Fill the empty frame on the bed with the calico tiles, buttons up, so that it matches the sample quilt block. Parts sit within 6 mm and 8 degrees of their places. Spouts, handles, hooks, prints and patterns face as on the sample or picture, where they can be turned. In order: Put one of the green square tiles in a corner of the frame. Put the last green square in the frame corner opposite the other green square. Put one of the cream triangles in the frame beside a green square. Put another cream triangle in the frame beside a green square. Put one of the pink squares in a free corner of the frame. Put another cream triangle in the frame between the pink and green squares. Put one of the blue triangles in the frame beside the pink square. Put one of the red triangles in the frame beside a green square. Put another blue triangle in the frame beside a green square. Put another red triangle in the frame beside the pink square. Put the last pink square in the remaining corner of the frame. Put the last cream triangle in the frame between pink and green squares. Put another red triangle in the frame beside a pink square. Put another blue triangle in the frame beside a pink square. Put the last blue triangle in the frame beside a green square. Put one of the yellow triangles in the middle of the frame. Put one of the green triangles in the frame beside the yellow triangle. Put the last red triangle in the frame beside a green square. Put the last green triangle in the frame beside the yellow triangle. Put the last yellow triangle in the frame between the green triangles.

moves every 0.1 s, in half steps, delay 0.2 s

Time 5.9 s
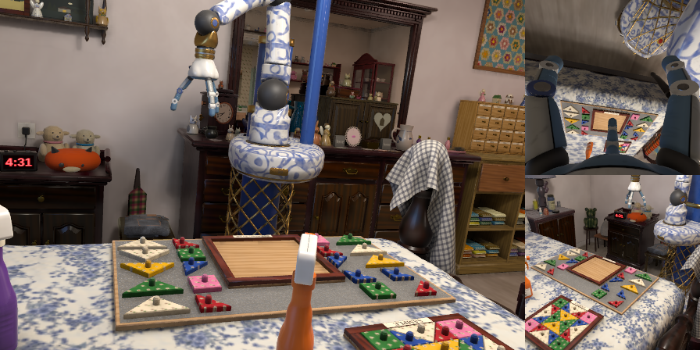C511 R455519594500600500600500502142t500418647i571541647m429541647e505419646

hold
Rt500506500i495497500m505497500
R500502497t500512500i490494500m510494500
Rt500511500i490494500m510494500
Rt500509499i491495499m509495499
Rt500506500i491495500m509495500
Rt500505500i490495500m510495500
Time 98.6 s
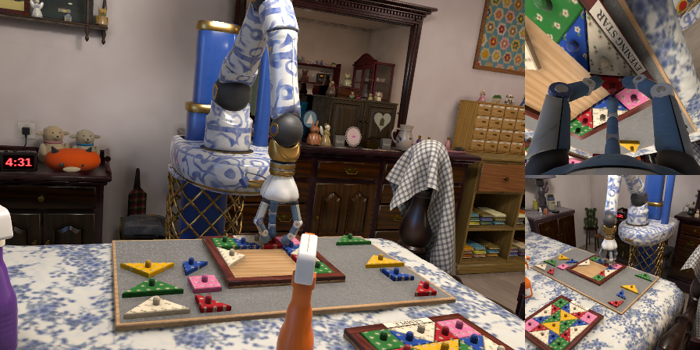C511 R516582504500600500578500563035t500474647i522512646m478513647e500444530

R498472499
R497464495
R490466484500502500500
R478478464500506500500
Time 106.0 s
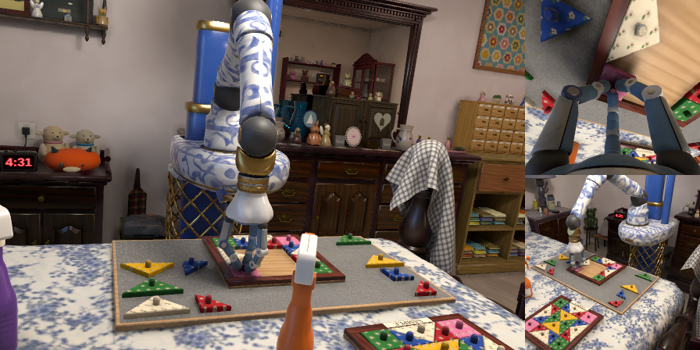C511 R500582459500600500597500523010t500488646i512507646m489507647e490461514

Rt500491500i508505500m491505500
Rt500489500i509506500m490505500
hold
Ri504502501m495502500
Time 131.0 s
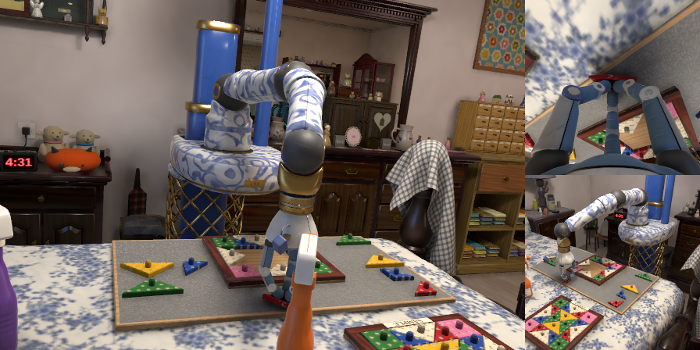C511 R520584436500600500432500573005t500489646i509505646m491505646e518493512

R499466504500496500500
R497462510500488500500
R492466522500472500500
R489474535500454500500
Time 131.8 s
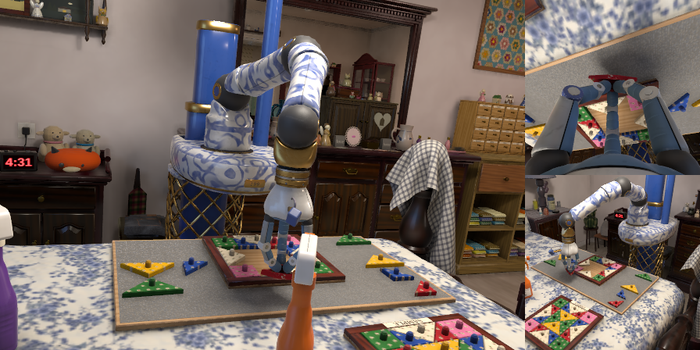C511 R517575445501600499409501541005t500489646i509505646m491505646e521478518

R479500563502416501500
R479500560502418501500
R482504553502428501500
R487508544502442501500e488474511
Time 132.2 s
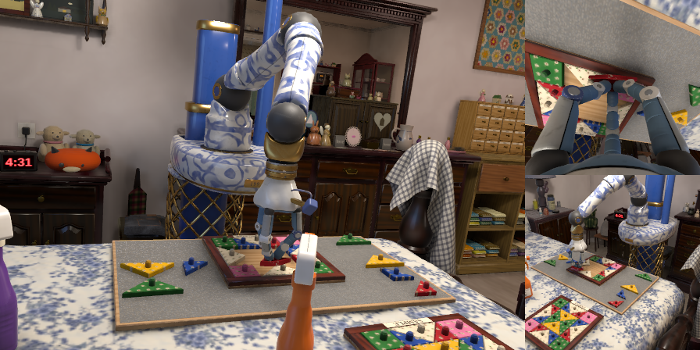C511 R513575458500600499402500481005t500489646i509505646m491505646e519464523

R490512531502460501500
R493514520502474501500
R495512509
R499508502500496500500
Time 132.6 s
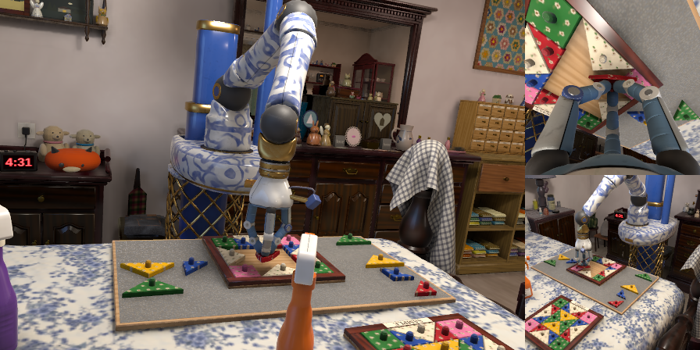C511 R510577467500600499416500446005t500489646i509505646m491505646e516458526

R500504500
R500502500
hold
hold
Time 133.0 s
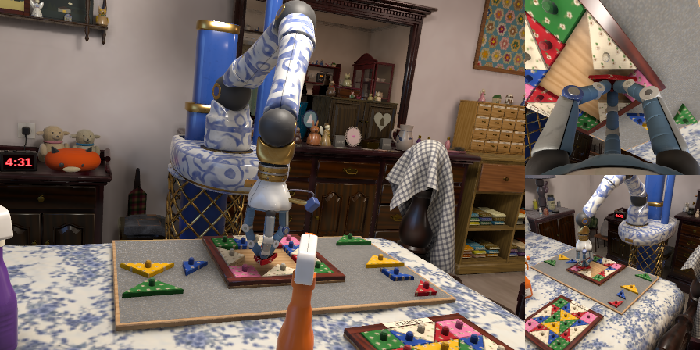C511 R510578467500600499418500443005t500489646i509505646m491505646e516458525

hold
R500500500
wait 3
R501502498500498500500
R501506498500494500500
R503510500500492500500
R501510498
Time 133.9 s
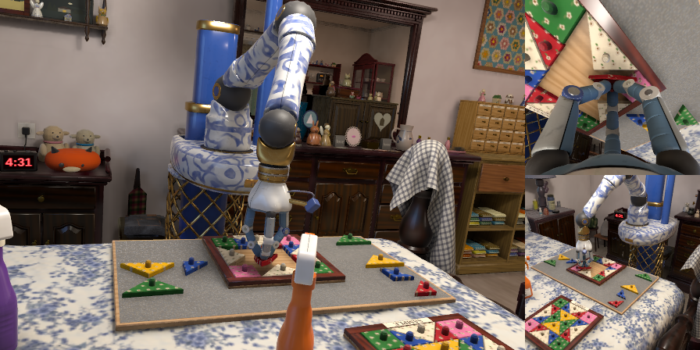C511 R510579467500600499418500442005t500489646i509505646m491505646e516458525

R501510498
R500510497
R500510497
R498508496
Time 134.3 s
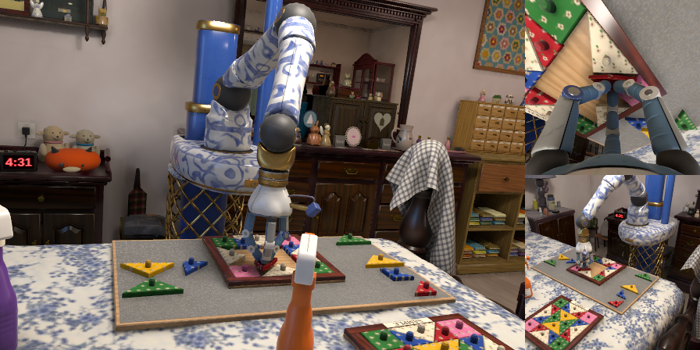C511 R510581467500600500420500440005t500489646i509505646m491505646e516460524

R498504496
R498502496
hold
hold
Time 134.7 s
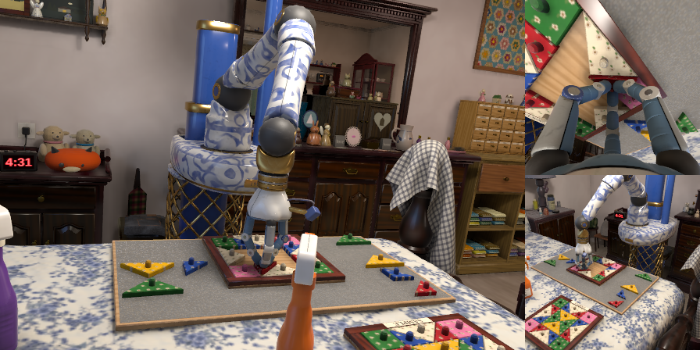C511 R510582466500600499420500440005t500489646i509505646m491505646e516461523

Rm503497498
hold
hold
Ri499500500m502499499
Rt500501500i499500500m501500500
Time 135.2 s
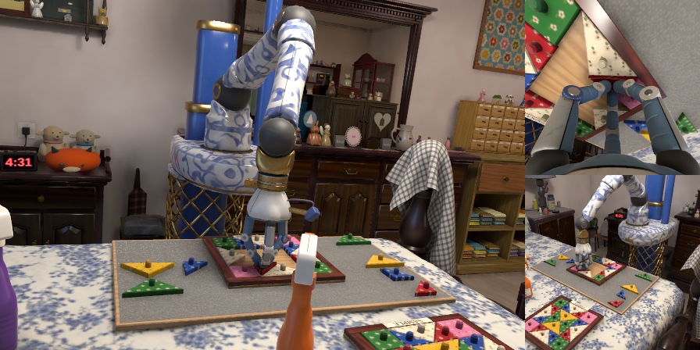C511 R510583466500600499420500440005t500489646i509505646m491505646e516461523

Rt500499500i501500500m499501500
Rt500498500i502501500m498501500
Rt500497500m498501500
Rt500497500i503502500m497501500
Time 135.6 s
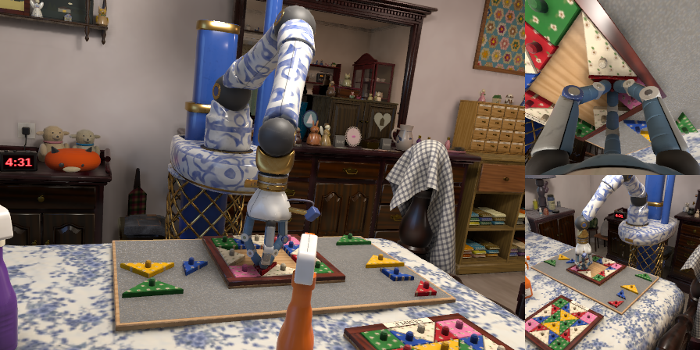C511 R510583466500600499420500440006t500488646i509505646m491505646e516461523

Rt500492500i507504500m492504500
Rt500489500i511507500m489506500
Ri510506501m490506501
Rt500494501
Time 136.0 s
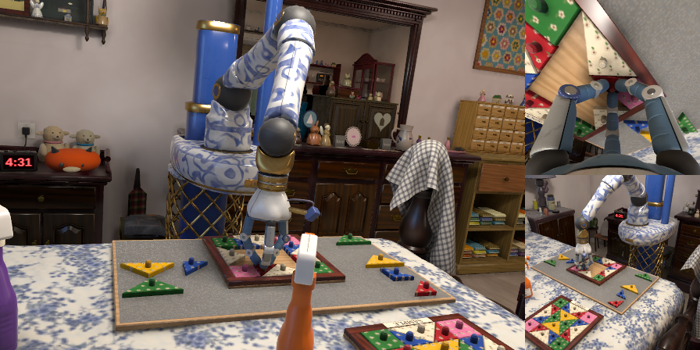C511 R510583466500600499420500440014t500484646i513507646m487507646e516461523

hold
Rm499501500
R500494500
R500482500
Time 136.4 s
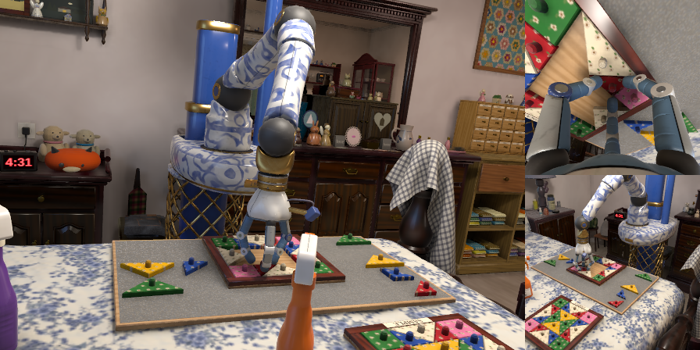C511 R510583466500600499420500440035t500474647i522513647m478513647e516461523

R503470500500498500500
R507464501500494500500
R523468504500486500500
R549478507500472500500
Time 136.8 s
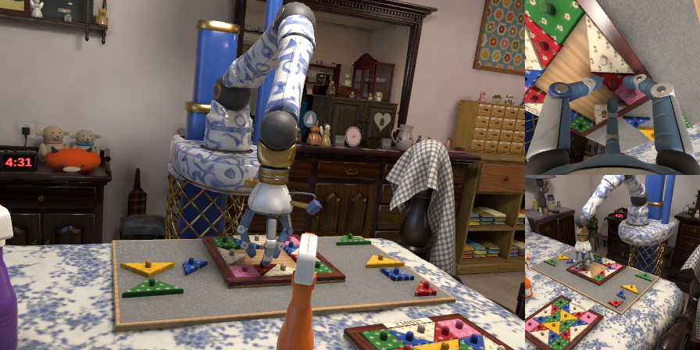C511 R510578466500600499421500439036t500474647i522513647m478513647e515459524

R578490513502456501500
R602496518502440501500
R618498520500430500500
R624500520500426500500
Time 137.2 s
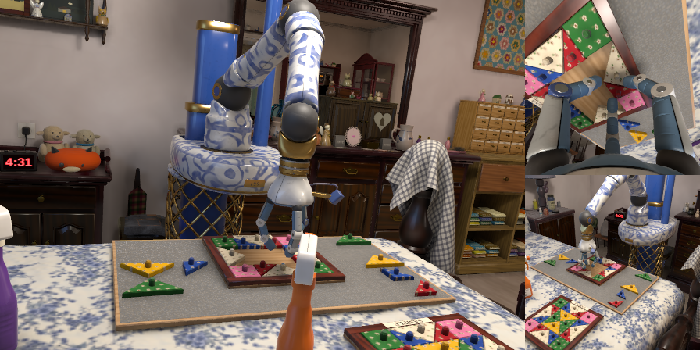C511 R522574468500600500438500422036t500474647i522513647m478513647e518457528

R624500520500426500500
R623500521500428500500
R621500520500428500500
R624500520500426500500
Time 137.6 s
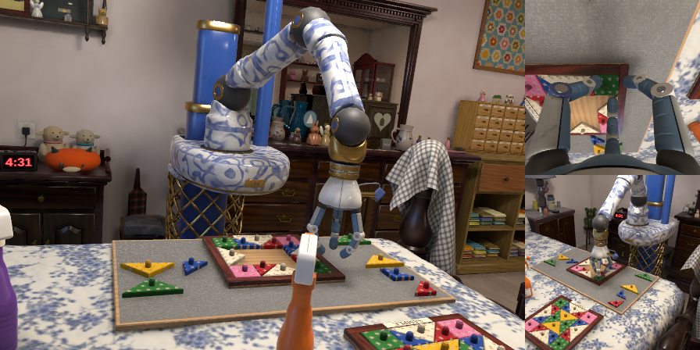C511 R548574472500600500487499401036t500474647i522513647m478513647e526460531

R614502519500432500500
R598506517501442498500
R575512513501454498500
R550518508498470499500
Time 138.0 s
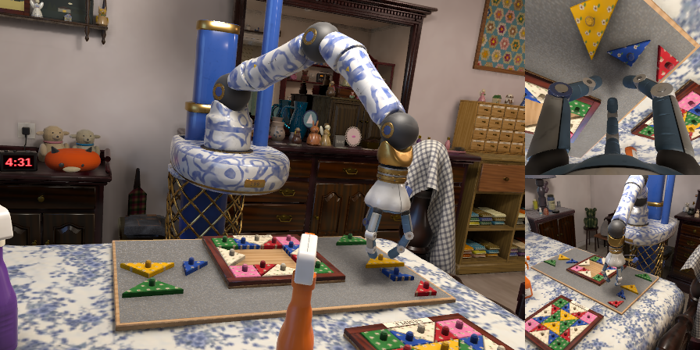C511 R573575476499600500538500407036t500474647i522513647m478513647e533467533

R530518504498482499500
R514512502
R503506500
hold
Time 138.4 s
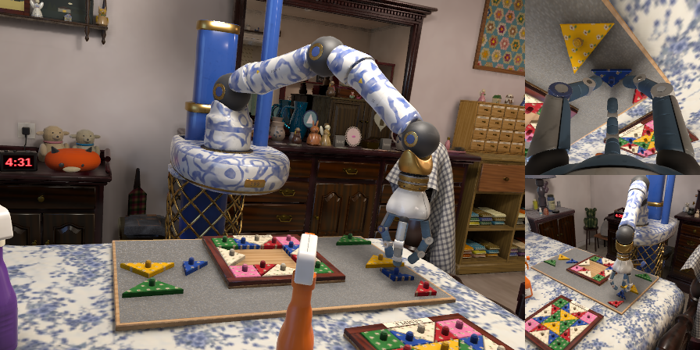C511 R583578478500600500556500417036t500474647i522513647m478513647e537475533

R499502502
hold
hold
hold
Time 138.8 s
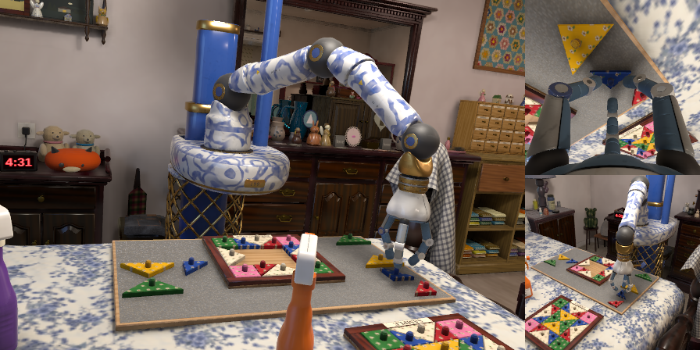C511 R583579478500600500556500417036t500474647i522513647m478513647e537476532

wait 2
R496518499t500506500i495497500m504497500
R494534501t500511500i491495500m509495500
R496530499t500513500i489494500m511494500
R497514500t500504499i497498499m504498499
Rt500505498i494496497m506497497
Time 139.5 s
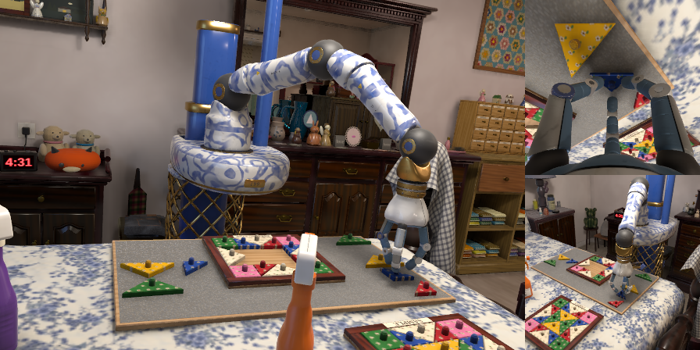C511 R582582478500600500556500417027t500479647i519511647m481511647e538478532

Rt500505498i494496497m505497497
Rt500505499
hold
Rt500497501i503502502m497502502
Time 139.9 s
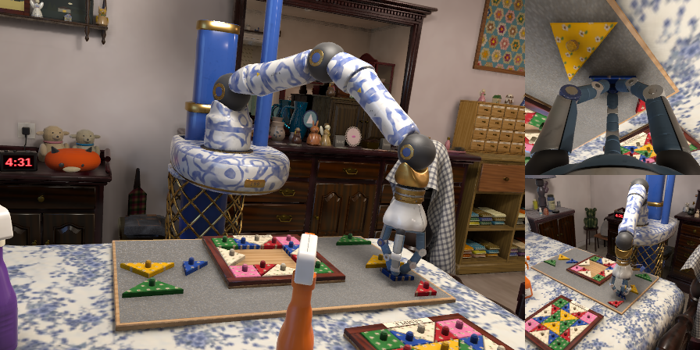C511 R582584478500600500556500417009t500488645i511506645m489507645e538479531

Rt500501500i499500500m501500500
hold
R500498500m502498499
R500488500t500502499i498499499m502498499
